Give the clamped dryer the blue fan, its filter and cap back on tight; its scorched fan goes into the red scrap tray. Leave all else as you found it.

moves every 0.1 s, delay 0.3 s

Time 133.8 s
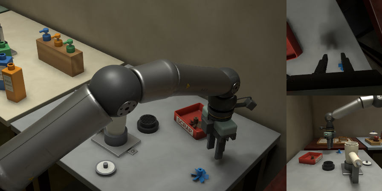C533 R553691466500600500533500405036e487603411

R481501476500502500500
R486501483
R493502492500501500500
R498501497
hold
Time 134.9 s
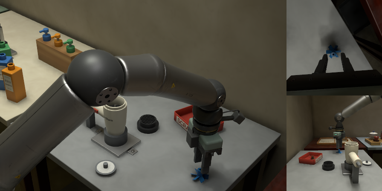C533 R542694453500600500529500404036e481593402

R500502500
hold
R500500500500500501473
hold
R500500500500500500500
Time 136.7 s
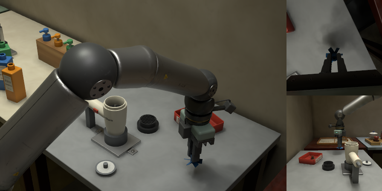C533 R532681460500600500538500407014e472585403

R462475524500491500500
R461476524500491500500
R461477524500491500500
R461478525500490500500
R460481525499491501500
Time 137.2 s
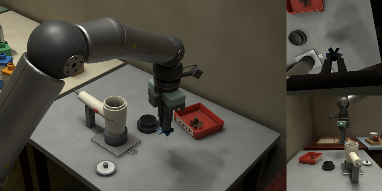C533 R511667473500600500553500415014e460577405

R460484525500492501500
R463489524500492500500
R466494521500493500500
R478505514500495500500
R489512507500496500500
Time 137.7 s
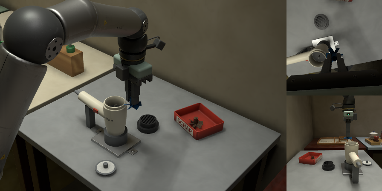C533 R491657486500600500566500425014e452574409

R496509503500497501500
hold
hold
hold
hold
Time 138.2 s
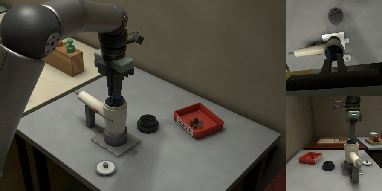C533 R482660492500600500572500430014e452574411

R500502500
R500503500
R501504500
R501505500
R500505500
R499505500
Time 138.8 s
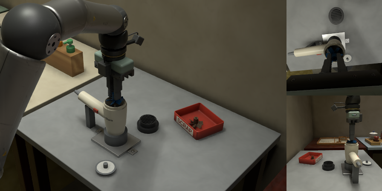C533 R483661492500600500572500430014e452575411

R500505500
R500505500
R500505500
R500505500
R500505500
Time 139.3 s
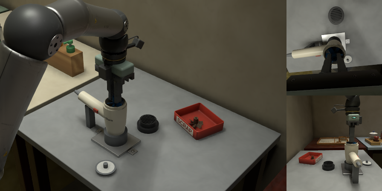C533 R483664492500600500572500430014e453575412

R500506500
R500505500
R500505500
R500505500
R500504500
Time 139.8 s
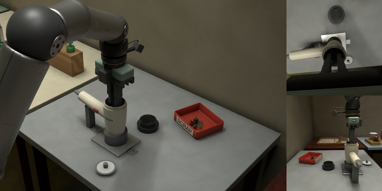C533 R483667492500600500572500430014e454576412

R500502500
hold
hold
R500502500500500500510
hold
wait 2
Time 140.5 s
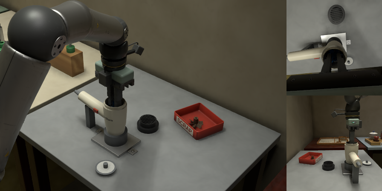C533 R483668492500600500572500430018e454576413

R500493500
R500483500
R499480495500501500500
R498485487
R496494476500502500510
